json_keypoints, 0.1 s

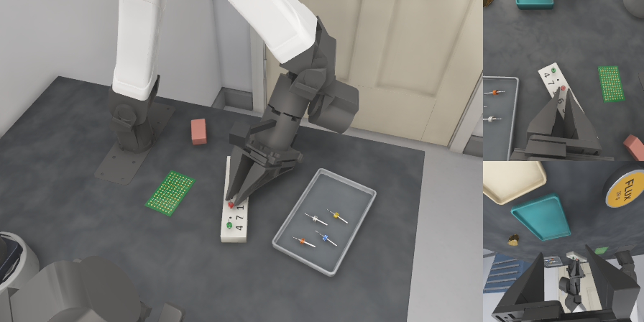R 266 -55 85, 12 55 -83, -99 16 -4, 75. L 284 212 35, -22 -60 -77, -93 37 -2, 14. Camera 445 -138 579, -25 59 -77, 94 33 -5
{"right": {"points": [250.7, -120.4, 184.0, 312.4, -61.9, 86.9, 218.7, -47.1, 82.8]}, "left": {"points": [310.2, 283.1, 127.3, 267.9, 217.8, 34.3, 299.2, 205.5, 34.9]}}

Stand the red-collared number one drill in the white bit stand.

{"right": {"points": [250.6, -120.4, 184.0, 312.3, -61.9, 86.9, 218.6, -47.0, 82.8]}, "left": {"points": [314.6, 287.4, 145.0, 273.5, 225.5, 49.2, 304.3, 212.1, 50.6]}}
